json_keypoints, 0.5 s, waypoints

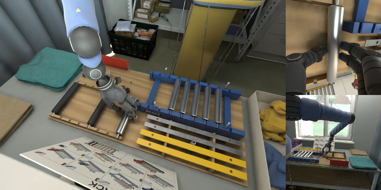R 801 -380 55, 3 36 -93, 7 93 36, 26, tips 0 -24 176, 15 24 178, -15 24 178. Base. Camera 1105 -225 653, -57 -14 -81, -24 97 0
{"arm": {"points": [796.8, -423.3, 167.0, 799.2, -401.2, 46.9, 802.4, -358.8, 63.4], "thumb": [0.0, -24.1, 176.1], "index": [15.2, 24.0, 178.0], "middle": [-15.2, 24.0, 178.1]}, "base": [0.0, 0.0, 0.000]}

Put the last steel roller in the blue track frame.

{"arm": {"points": [790.4, -403.7, 269.6, 793.5, -377.6, 151.5, 795.7, -348.4, 162.1], "thumb": [0.0, -7.0, 169.1], "index": [15.2, 9.1, 173.0], "middle": [-15.2, 9.1, 173.1]}, "base": [0.0, 0.1, 0.001]}
